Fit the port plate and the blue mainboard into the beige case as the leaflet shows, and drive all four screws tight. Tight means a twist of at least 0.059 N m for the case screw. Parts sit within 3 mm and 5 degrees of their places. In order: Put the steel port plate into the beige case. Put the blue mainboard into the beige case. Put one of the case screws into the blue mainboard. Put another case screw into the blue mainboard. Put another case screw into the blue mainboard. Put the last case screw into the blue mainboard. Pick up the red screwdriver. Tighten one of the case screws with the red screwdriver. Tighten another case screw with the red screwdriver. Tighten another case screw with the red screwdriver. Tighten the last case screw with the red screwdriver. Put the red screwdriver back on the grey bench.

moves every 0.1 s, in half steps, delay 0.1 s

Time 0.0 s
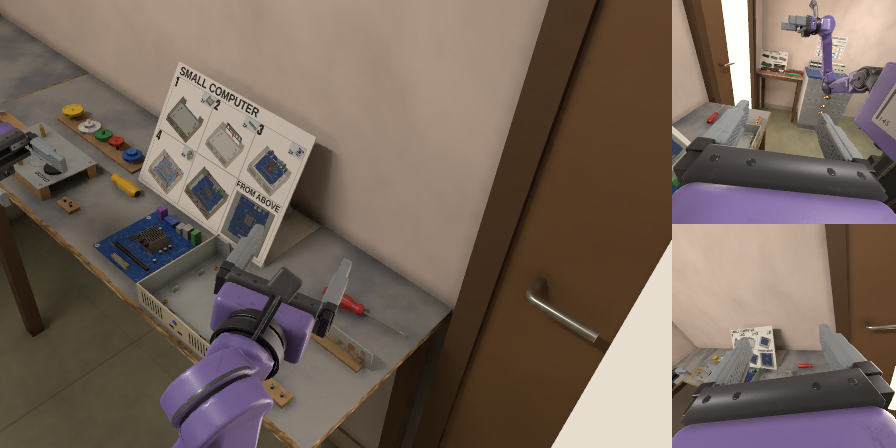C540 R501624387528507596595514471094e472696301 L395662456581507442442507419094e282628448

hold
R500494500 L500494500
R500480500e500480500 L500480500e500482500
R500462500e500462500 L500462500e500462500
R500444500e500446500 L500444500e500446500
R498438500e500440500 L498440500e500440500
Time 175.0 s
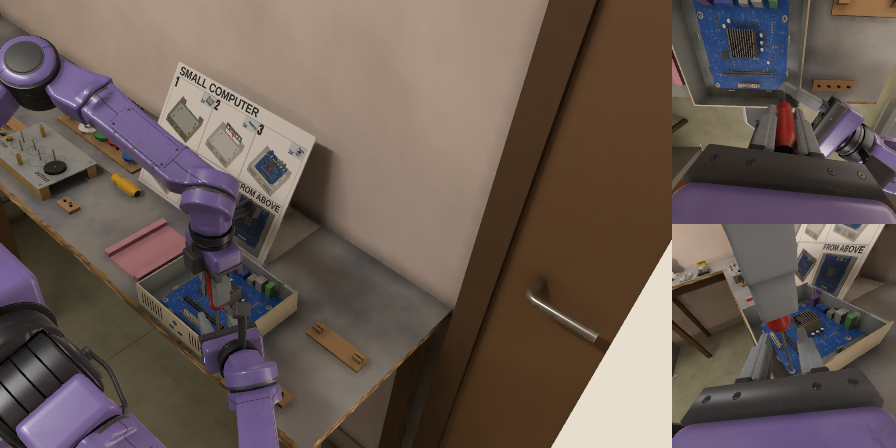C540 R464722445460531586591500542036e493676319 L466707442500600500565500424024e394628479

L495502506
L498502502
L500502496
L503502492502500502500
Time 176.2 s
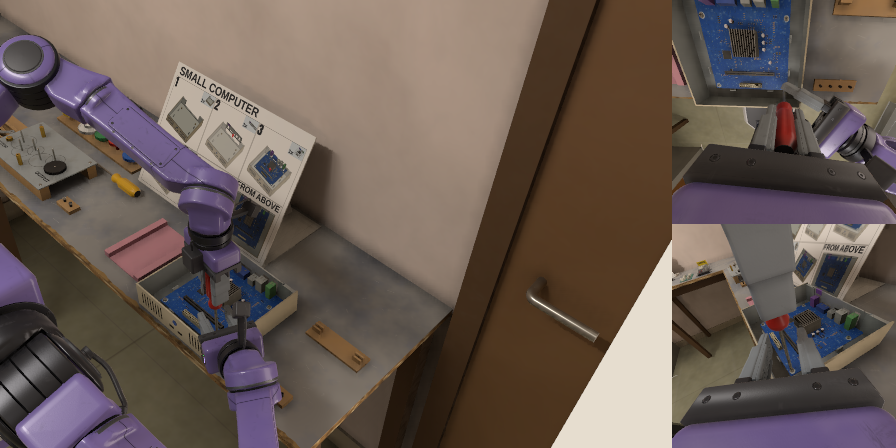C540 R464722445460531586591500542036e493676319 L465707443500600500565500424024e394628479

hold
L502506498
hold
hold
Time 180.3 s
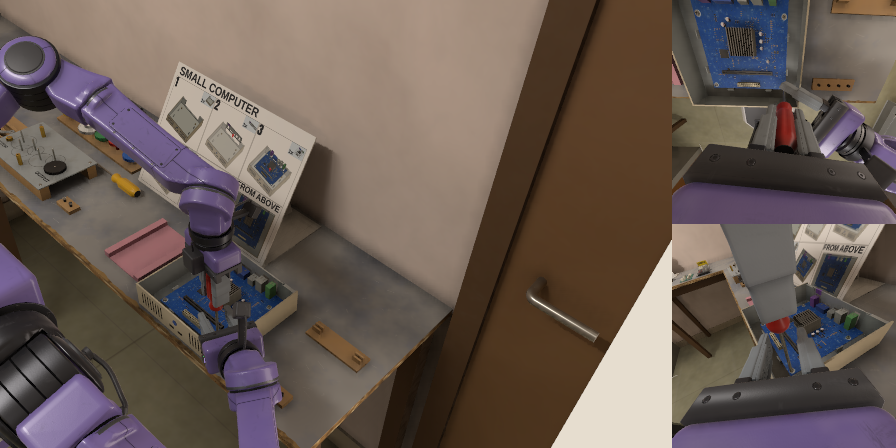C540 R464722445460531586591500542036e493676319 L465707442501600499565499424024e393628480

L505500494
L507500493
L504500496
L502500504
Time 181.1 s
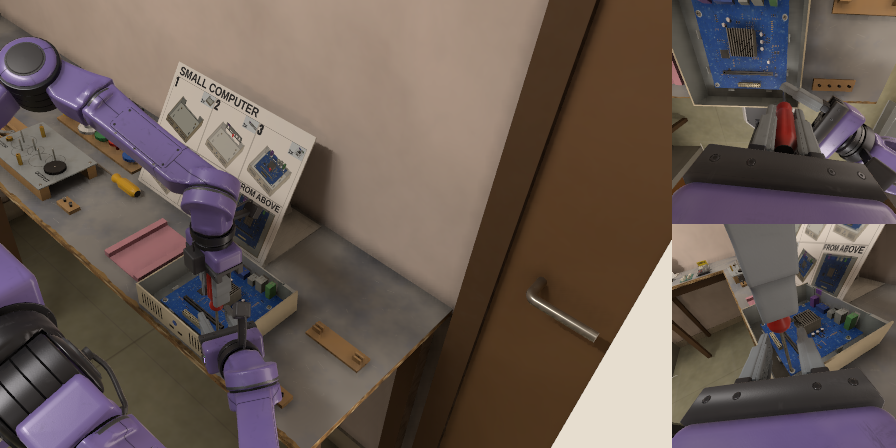C540 R464722445460531586591500542036e493676319 L465707442500600499565499424024e394628479

L500504498
hold
hold
hold
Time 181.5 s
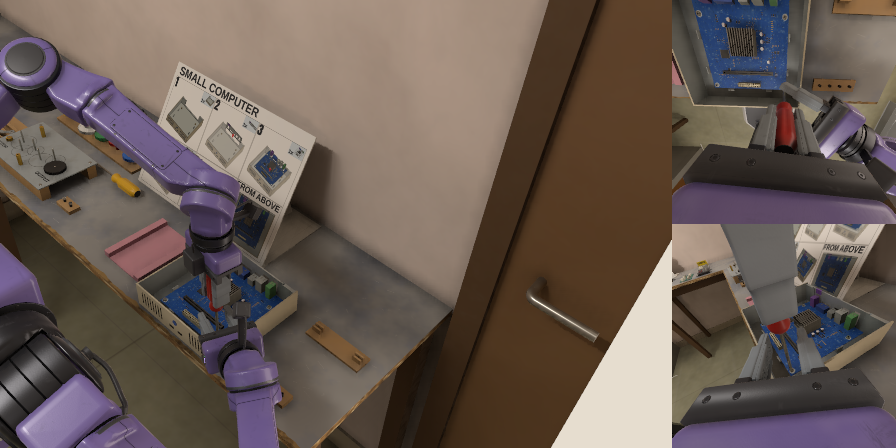C540 R464722445460531586591500542036e493676319 L465707442500600500565500424024e394628479

L500502502500548498500
L498502500500594498500
L498502500500634498500
L498502498502650498500
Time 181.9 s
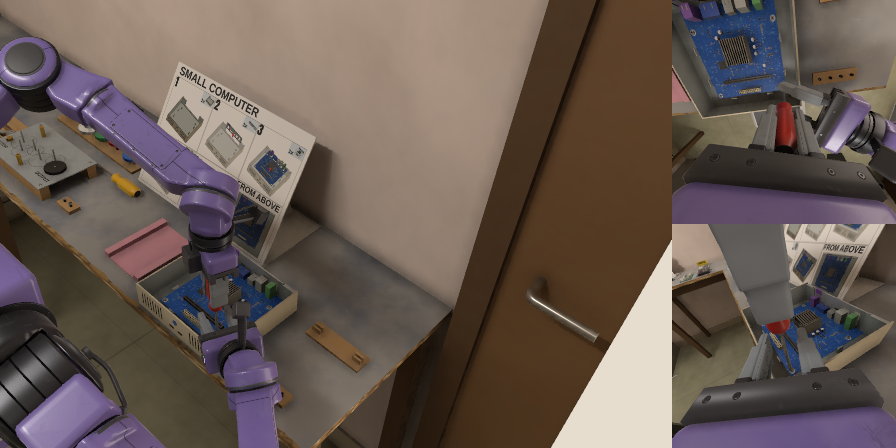C540 R464722445460531586591500542036e493676319 L465707442500600500543500410024e394628479

L498502498500654498500
L498502498500656498500
L498502500500658498500
L498502500498658498500
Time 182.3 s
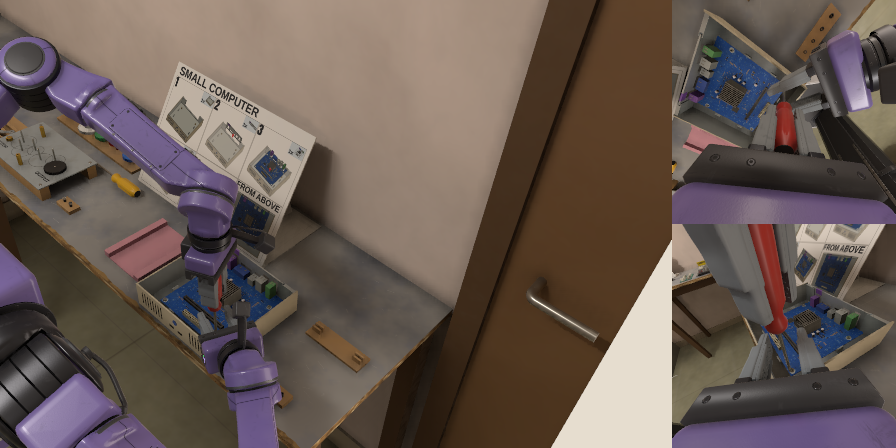C540 R464722445460531586591500542036e493676319 L465707442500600501464501407024e394628479

L498502500498658498500e496494502
L498502500498658500500
L498502500498658500500
R500500500500500500470 L498502498498658500500
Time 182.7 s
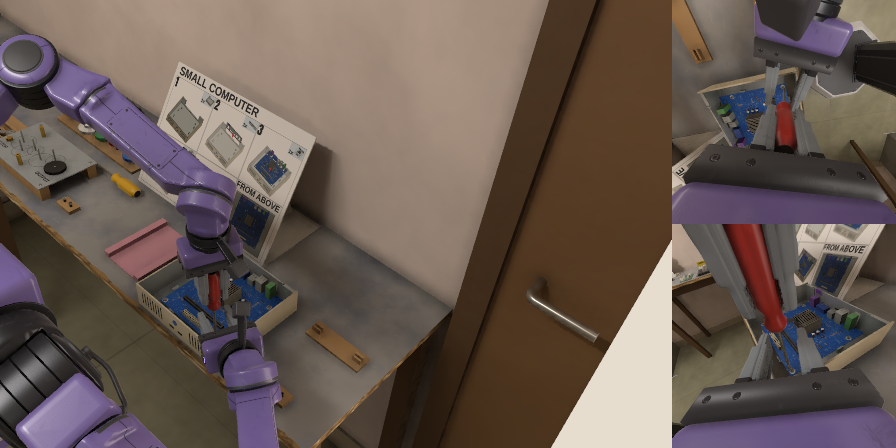C540 R464722445460531586591500542036e493676319 L464707443500600501406501465024e393627479

L498502500498658500500
L500502500496658502500
L500502500496658502500
L500502500496656502500
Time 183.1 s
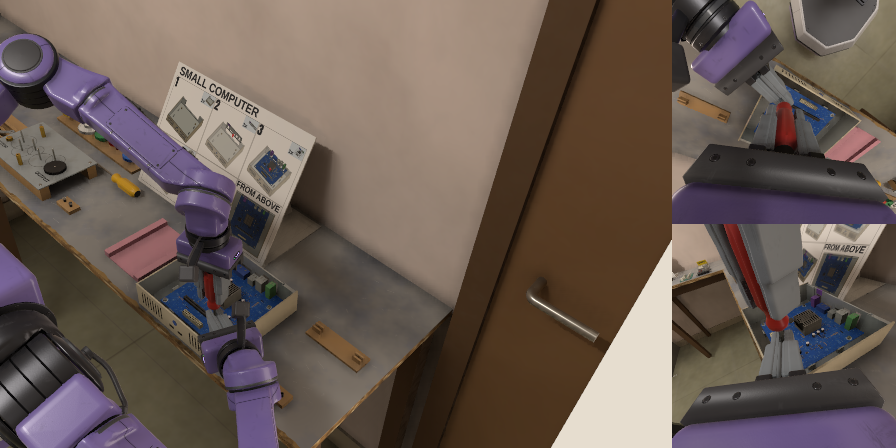C540 R464722445460531586591500542005e493676319 L464707443501600501411500546024e393627480

L498502498498654502500
L498502498498644502500
L498502498498606502500
hold
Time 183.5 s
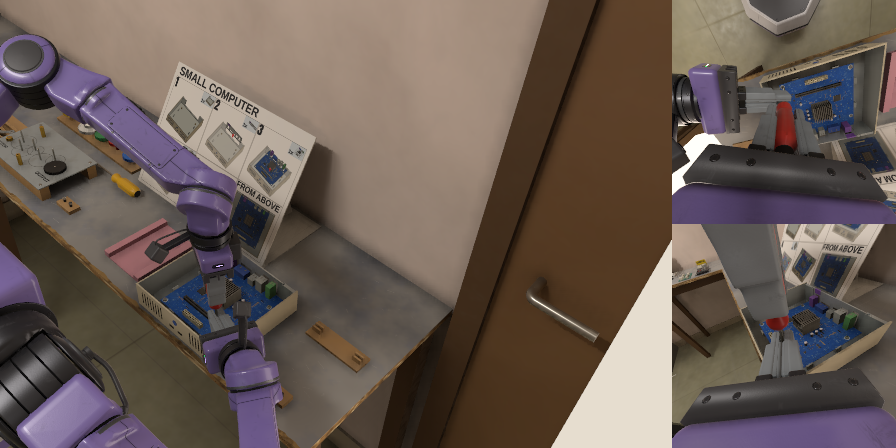C540 R464722445460531586591499542005e493676319 L465707443501600501471499596024e393628480

L496502498
L496502498498510502500
hold
hold
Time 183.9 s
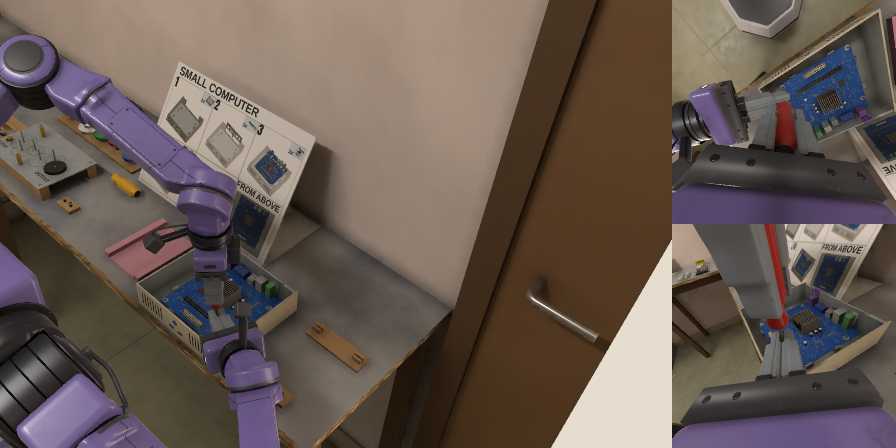C540 R464722445461531586591499542005e493676319 L465707443502600501489499599024e393628480

hold
L496502498498500504515
L496502498498500504514
hold
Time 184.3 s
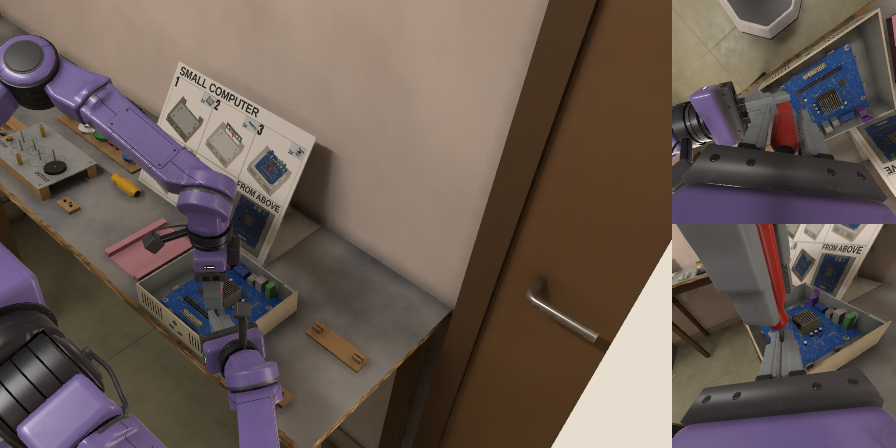C540 R464722445460531586591499542005e493676319 L465708443500600500490500599038e393628480

hold
L498500498500492500500
L498500498500454500500
L498498498500408500500e500496498
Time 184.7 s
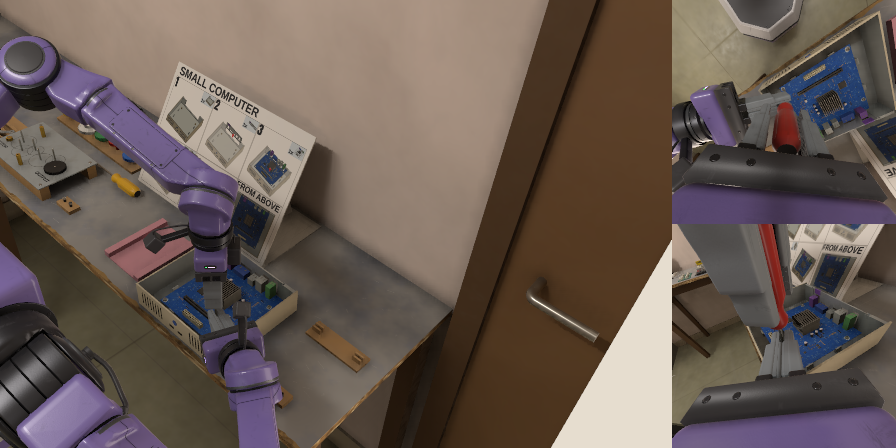C540 R464722445460531586591499542005e493676319 L465708443500600500485500599038e393628480

L500498500500372500500
L500498500500352500500
L500500500500346500500
L500500498500344500500
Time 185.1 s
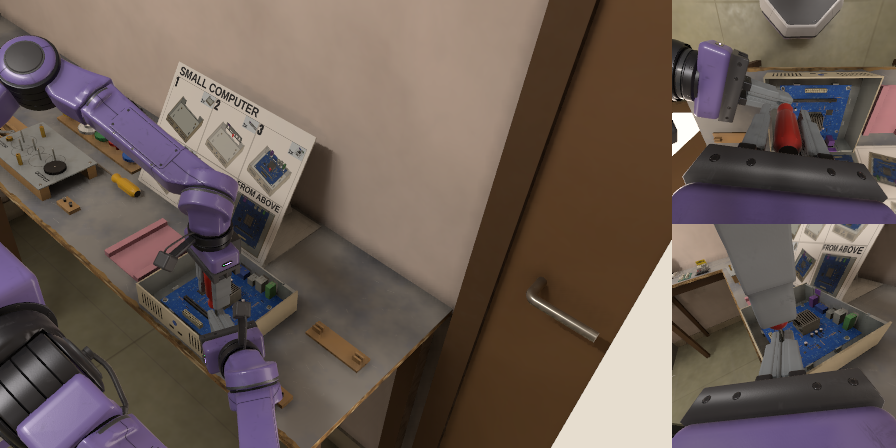C540 R464722445460531586591499542005e493676319 L465708443500600500423500564038e393628480

L500500498500344500500
L500498498500344500500e500496498
L500498498500344500500
L500500498500344500500
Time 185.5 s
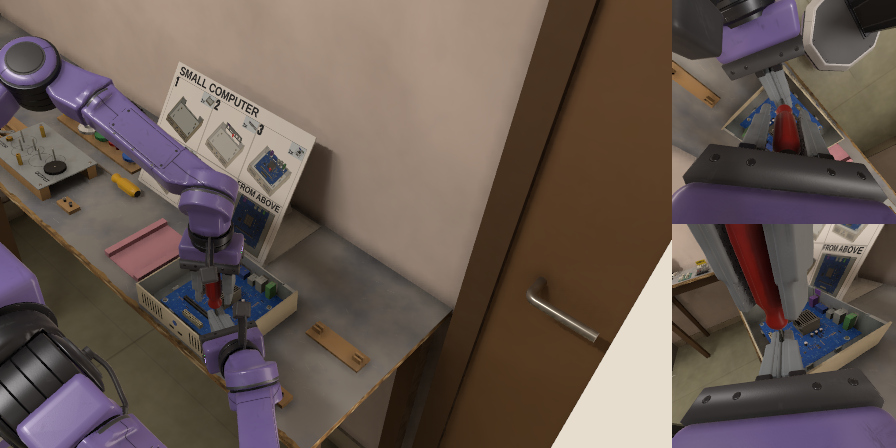C540 R464722445460531586591499542005e493676319 L465708443500600500401500486038e393628480

L500500498500344500500
L498500498500344500500
L498500500500344500500
L498500500502344500500
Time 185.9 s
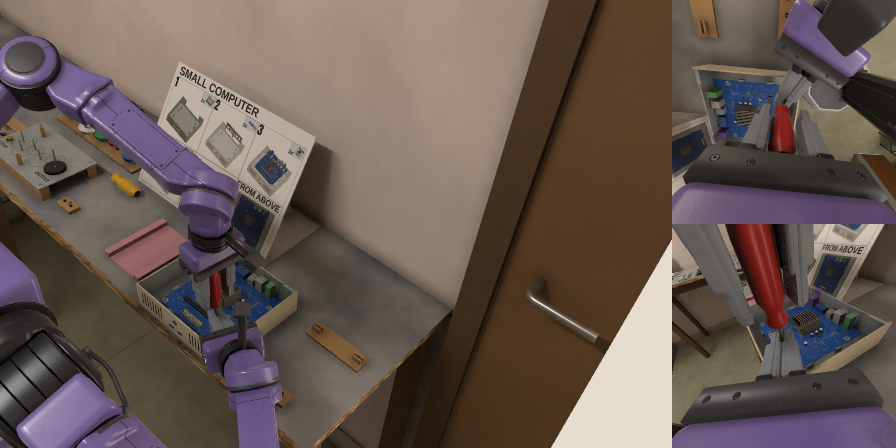C540 R464722445460531586591499542005e493676319 L465708442500600500444500417038e394628480

L500500500502344500500e500496496
L500498500500344500500
L500498500500344500500
L498498500500344500500
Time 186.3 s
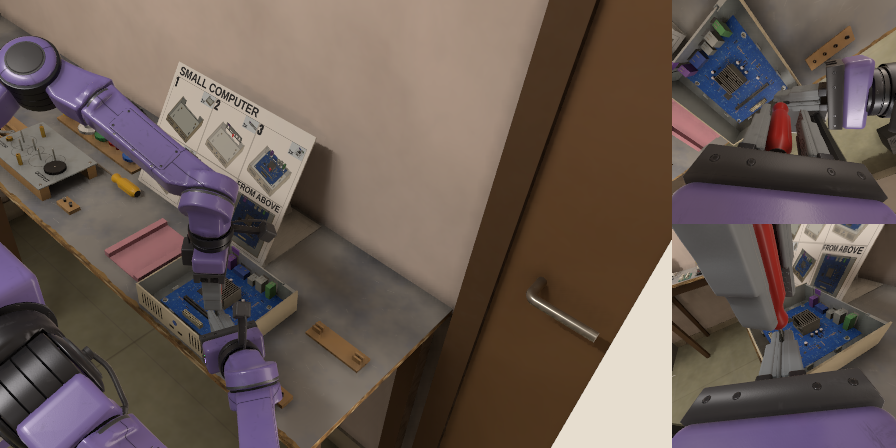C540 R464722445460531586591499542005e493676319 L465708443500600500524500403038e394628480

L498500500500344500500
L498500500500344500500
L498500500500344502500e502496496
L498500500500344502500
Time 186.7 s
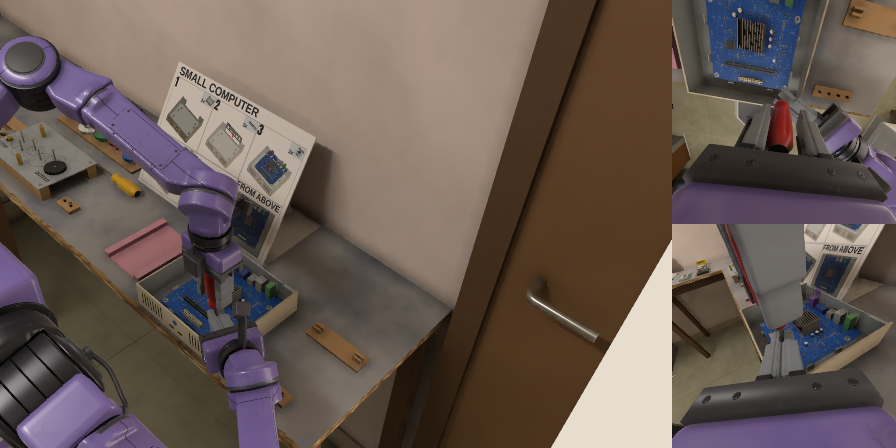C540 R464722445460531586591499542005e493676319 L465708443500600500582500443038e393628480

L500500500500344502500
L500500498502346500500
L500498498502366500500
L498498500502390500500
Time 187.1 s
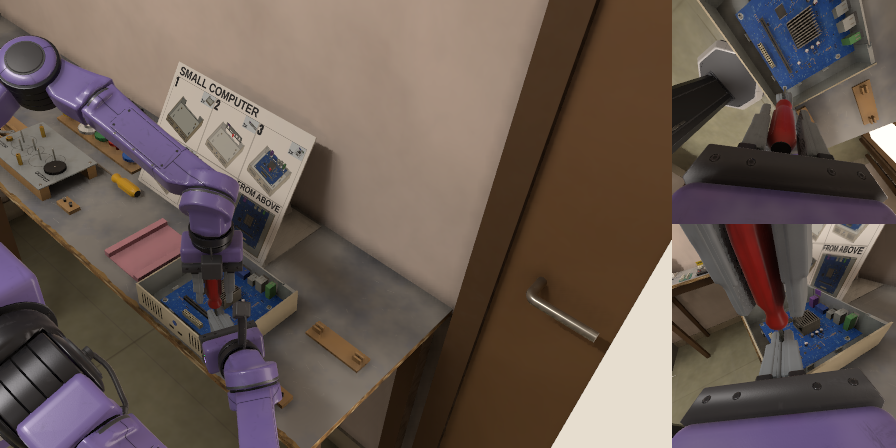C540 R464722445460531586591499542005e493676319 L465708443500600500597500522038e394628479

L498498500500430500500
L498500500500462500500
hold
hold
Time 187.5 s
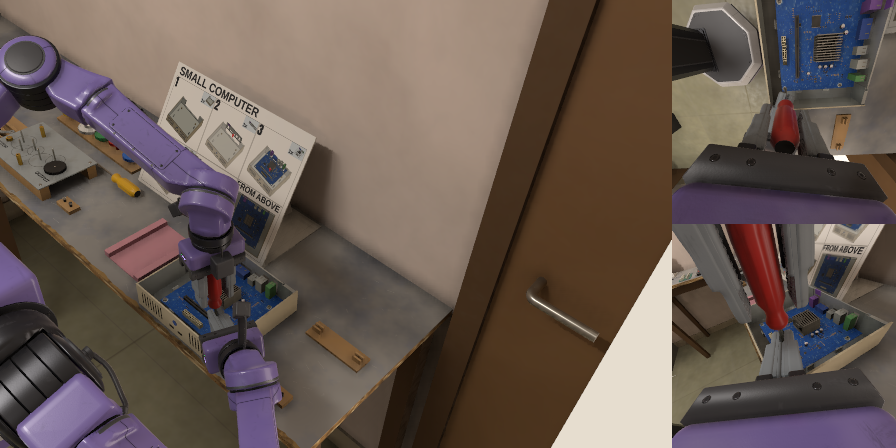C540 R464722445460531586591499542005e493676319 L465708443500600500581500558038e394628479

hold
L500500500500500500474
hold
hold
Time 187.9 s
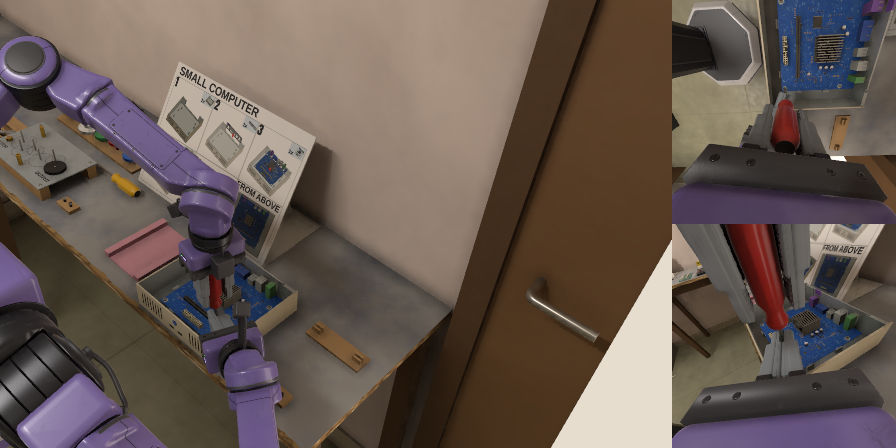C540 R464722445460531586591499542004e493676319 L465708443500600500581500559028e394628479

hold
L496500498498508502500
L496500498498546502500
L496500498498592502500
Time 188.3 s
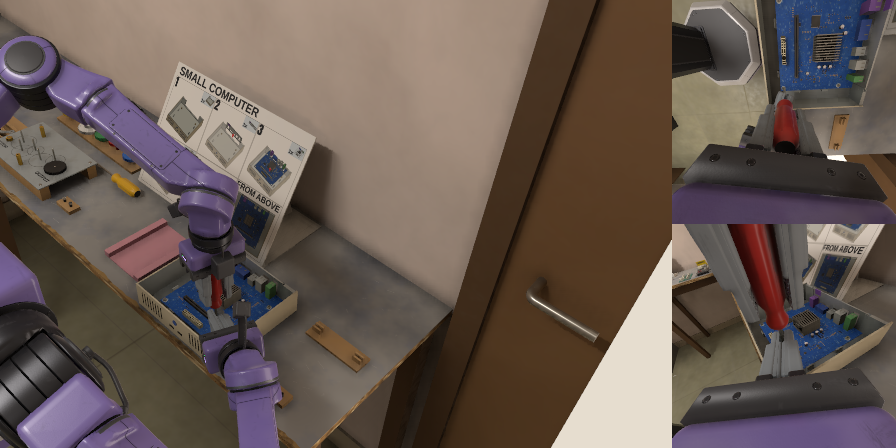C540 R464722445460531586591499542004e493676319 L465708443501600501582499557027e394628479

L496500498498630502500
L496500498500648502500
L496500500500654502500
L498502500500654502500
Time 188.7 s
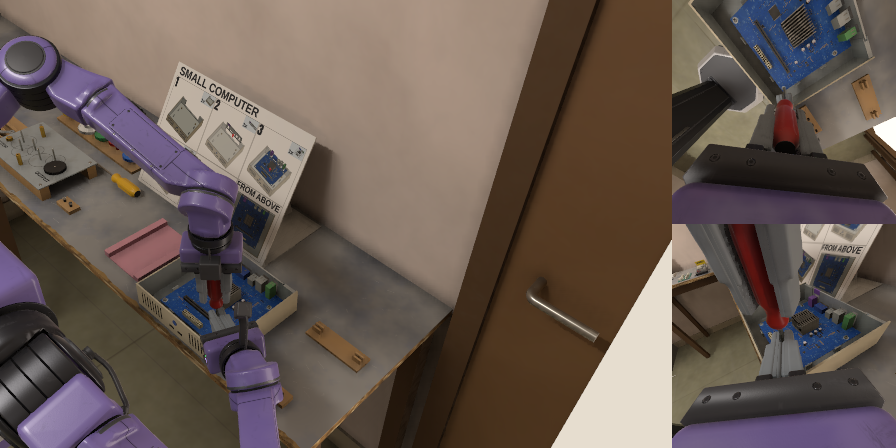C540 R465722445461531586591499542005e493676319 L465708443501600501600499496027e394628480

L498502500498656502500
L498502500500656502500
L498502500500656502500
L498502500500656502500
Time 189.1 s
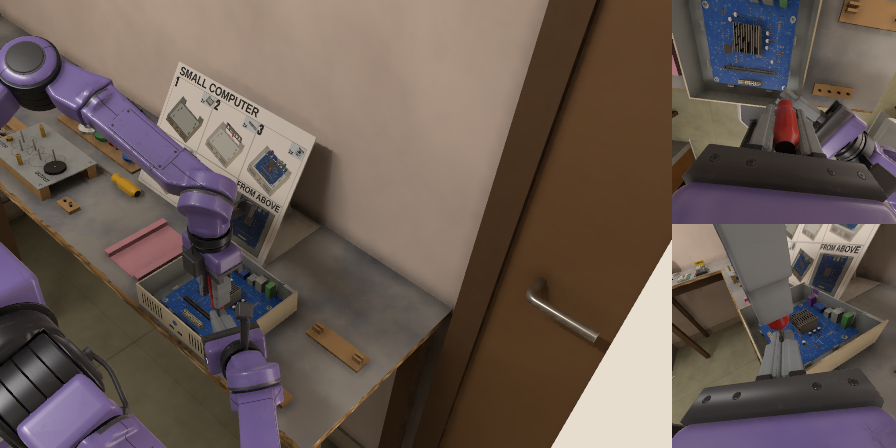C540 R465723445461531587591500541005e493675319 L465708442501600501556500417027e393628480

L498502500500656502500e503496494
L500502502500656502500
L500502502500656502500
L500502500500656502500
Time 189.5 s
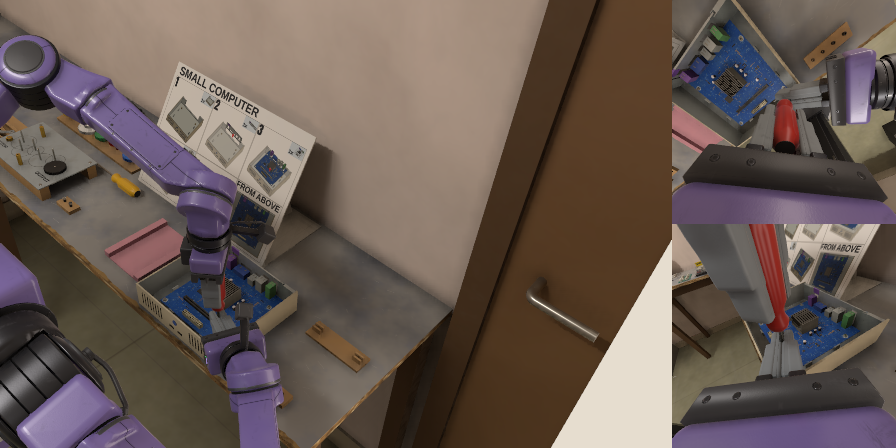C540 R465723444461531586591500541005e493675319 L465708442501600500477501403027e393628480

L500502500500656502500
L500502500500658500500
L500502500500658500500
L500502500500658500500
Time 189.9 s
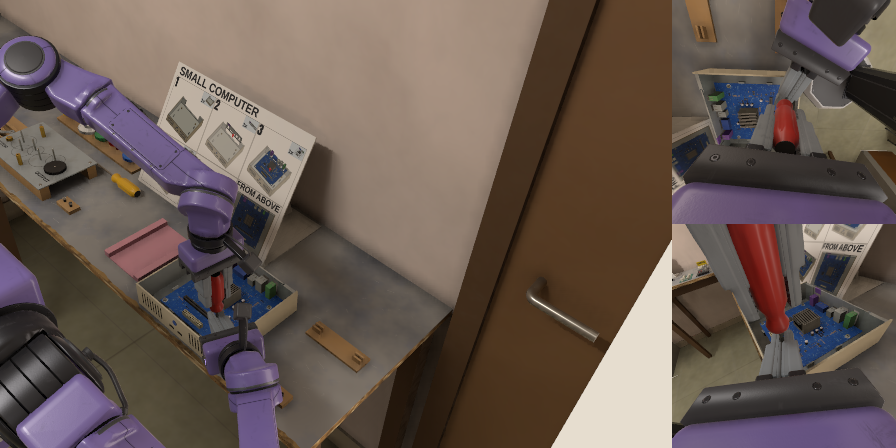C540 R464723444460531586591500542005e493675319 L465708443500600500418500443027e393628480

L500502500500656500500
L500502498500656500500
L500502498498656500500
L500502498498656500500
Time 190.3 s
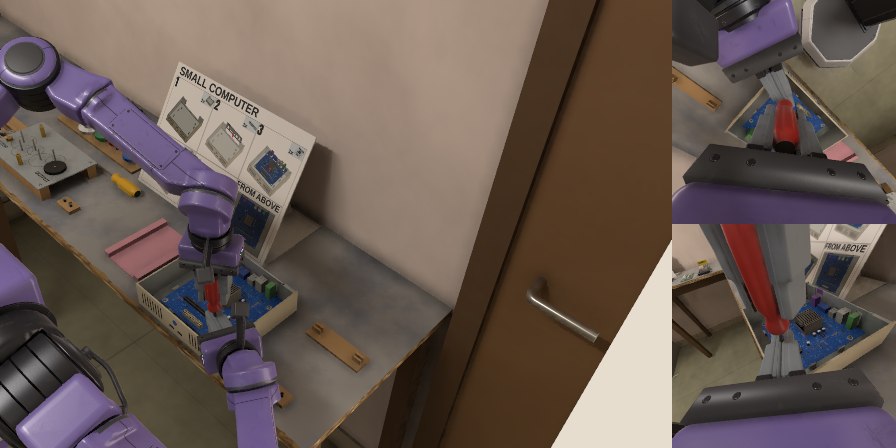C540 R463723445460531586590500543005e493676319 L465708443500600500403500523027e394628480

L500502498498656500500
L498502498498654500500e498496500
L498502498498636500500
L498502498498614500500
